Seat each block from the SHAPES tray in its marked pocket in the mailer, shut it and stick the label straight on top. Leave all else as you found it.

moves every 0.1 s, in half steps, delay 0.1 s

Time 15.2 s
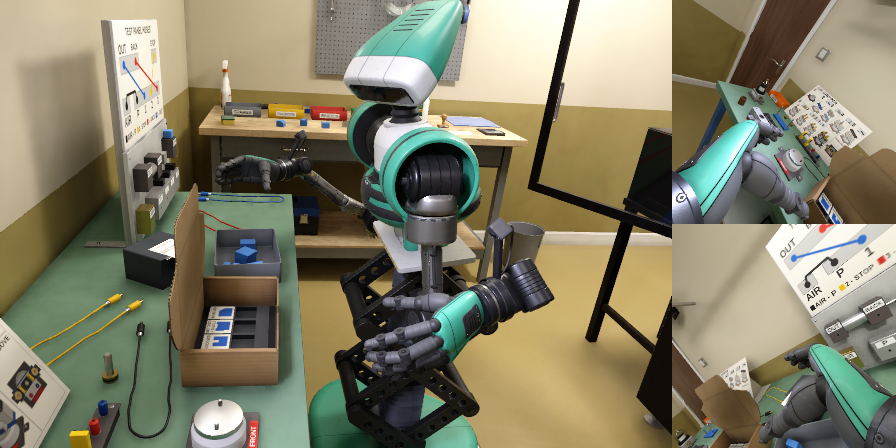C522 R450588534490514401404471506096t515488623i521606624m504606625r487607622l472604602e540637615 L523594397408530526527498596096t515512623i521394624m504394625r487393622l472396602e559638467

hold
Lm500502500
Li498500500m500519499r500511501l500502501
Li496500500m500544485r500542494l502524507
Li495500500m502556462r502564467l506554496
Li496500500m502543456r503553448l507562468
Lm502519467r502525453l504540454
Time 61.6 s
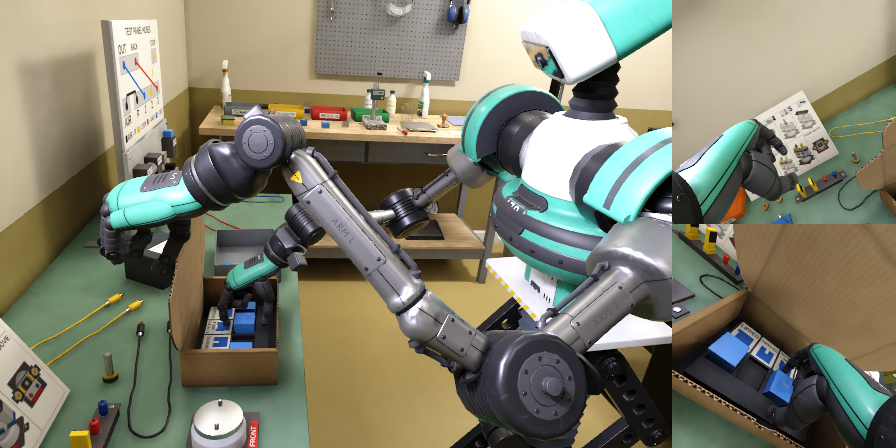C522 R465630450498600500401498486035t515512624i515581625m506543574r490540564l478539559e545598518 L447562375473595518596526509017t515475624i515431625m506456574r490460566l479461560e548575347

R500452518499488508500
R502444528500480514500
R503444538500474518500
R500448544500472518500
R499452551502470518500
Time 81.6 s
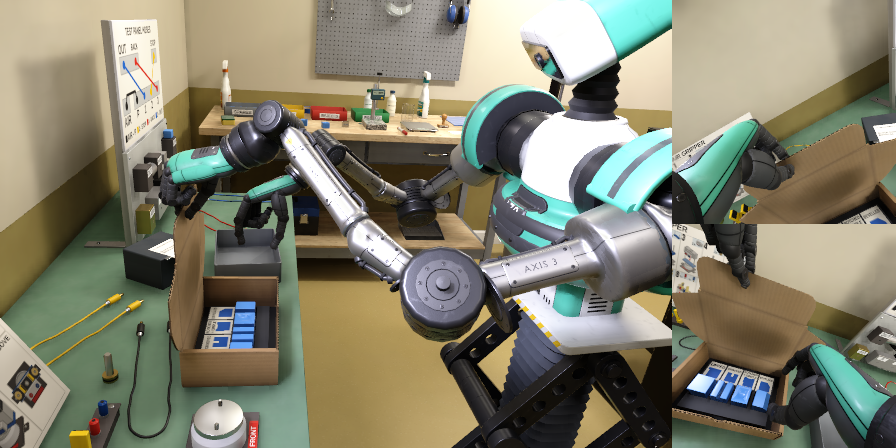C522 R468597467492594468400493505030t515515624i515578625m507543574r490540566l478539559e553596530 L442570435470594517595528512000t515462625i516447626m506456574r490460566l479461560e535570375

L510502503498500512500t505467482i508534479m500500497l501500497
L510502501498500512500t505467483i508534480m500500497r500500497l501500497
L510502503500500512500m500500497r500500497
L510502503500502512500i507534480m500500497l500500498
L510502501497502510500m500500497r500500497l500500498
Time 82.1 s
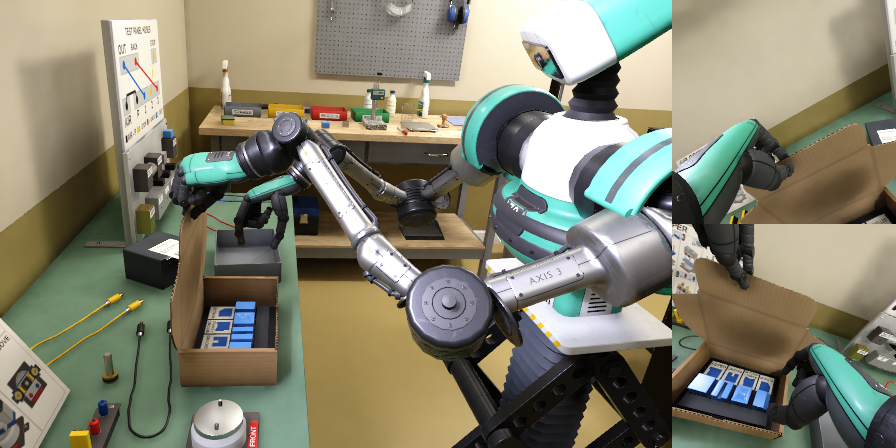C522 R468597467492594468400493505030t515515624i515578625m507543574r490540566l478539559e553596530 L444570436461591516592538512000t515460624i517449625m506456570r490460562l479461556e537574372

L510502501497500510500
L508504501500500512500m500500497r500500497l500499498
L508504501500500512500
L508504503497500510500m500500497r500499498l500499498
L508506503497500510500
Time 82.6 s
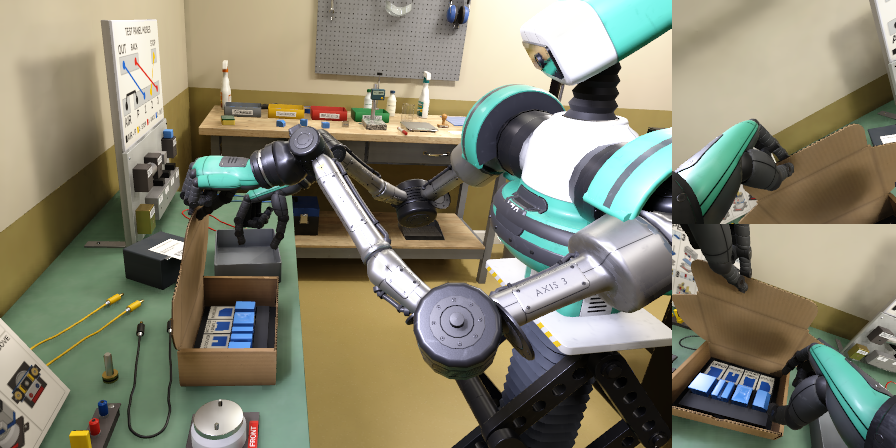C522 R469597467492594468400493505030t515515624i515578625m507543574r490540566l478539559e553596530 L447571436451586515587547511000t515460624i517449625m506456566r490460558l479460553e539578369

L508506503500500512500
L508506501500500512500m500499499r499499499l500499499e510510484
L508508501498500512500
L508508503498500512500
L508510503497502510500m500499499r500499499
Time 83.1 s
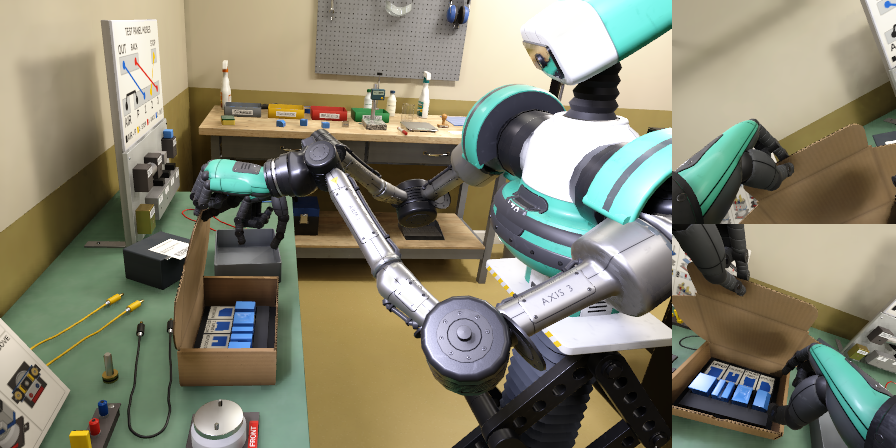C522 R469597467492594468400493505030t515515624i515578625m507543574r490540566l478539559e553596530 L449571436441580514581558510000t515460624i517449626m506455563r490458557l478459551e542581366

L507510503497502510500
L507510503498500512500
L507512503500500512500
L507514503500500512500
L506514501497500510500
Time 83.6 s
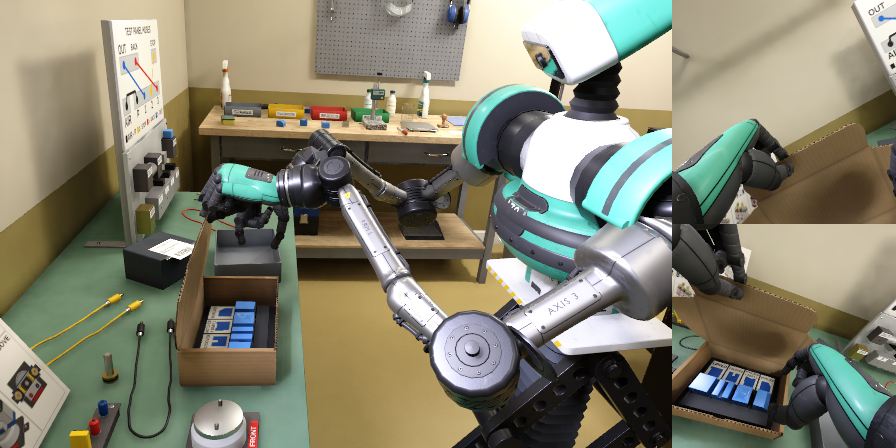C522 R469597467492594468400493505030t515515624i515578625m507543574r490540566l478539559e553596530 L451572436434574513575565509000t515460624i517449626m506455562r490458556l478459551e544584365

L504514501497500510500
L500514502
hold
hold
L496518503499500504500
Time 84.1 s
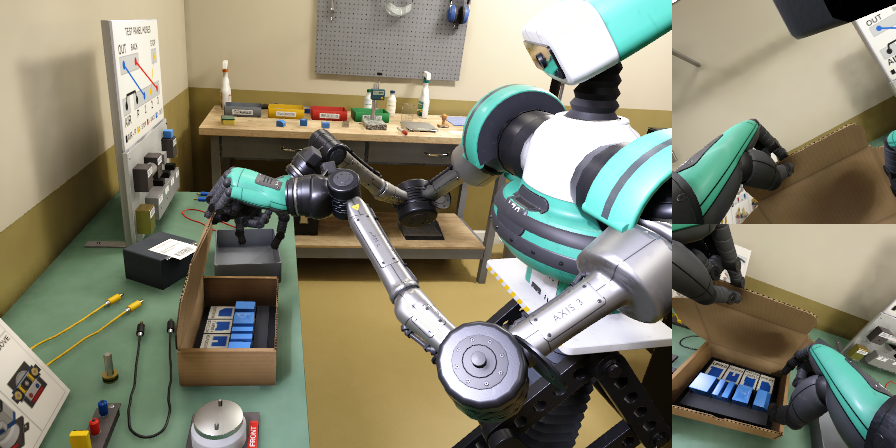C522 R469597467492594468400493505030t515515624i515578625m507543574r490540566l478539559e553596530 L453572437429569513570571509000t515460624i517449626m506455562r490458556l478459551e546586363

L496526503497500508500
L498528502495500511500
L501528504497500510500
L501528504497500510500t504470484r500499500
L501528504497500508500
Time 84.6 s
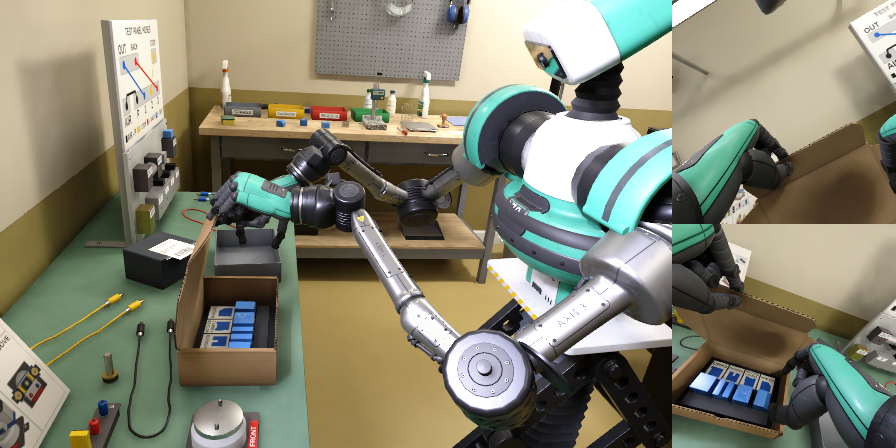C522 R469597467492594468400493505030t515515624i515578625m507543574r490540566l478539559e553596530 L454573437423563512564577508000t515459623i517448626m506455562r490458556l478459551e548588363

L501528504497500508500
L501526504497500508500
L501526504497500508500e509506495
L500526502497500508500
L500526502499500508500
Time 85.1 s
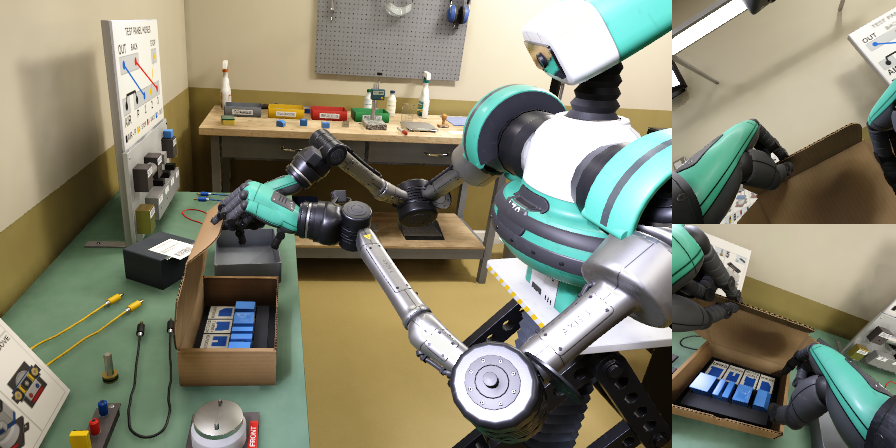C522 R469597467492594468400493505030t515515624i515578625m507543574r490540566l478539559e553596530 L456576437416553510554584506000t515459623i517448626m506455562r490457556l478459551e552591361

L501526504499500508500
L499524504497502508500
L501524504497502508500
L501524504497500508500
L501524504497500508500
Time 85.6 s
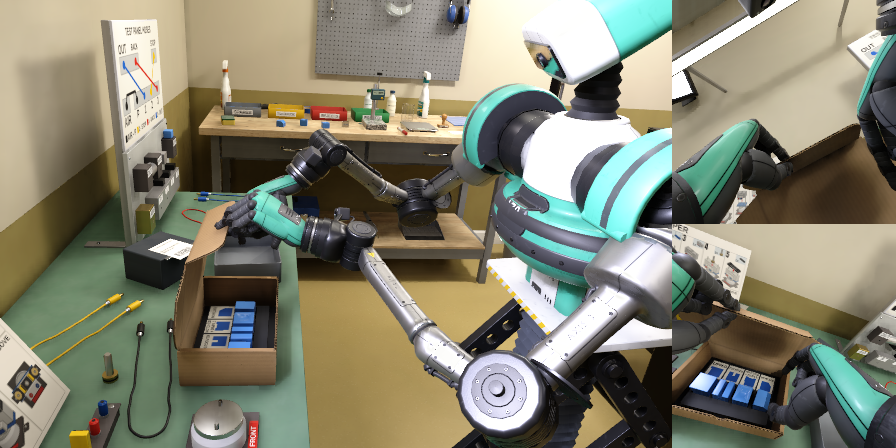C522 R469597467492594468400493505030t515515624i515578625m507543574r490540566l478539559e553596530 L457578437411545511545589505000t515459623i517448626m506455562r490457556l478459551e554593360

L501522504497500508500
L501522504499500508500
L499522504499500508500
L499522504497500508500
L501522504497500508500
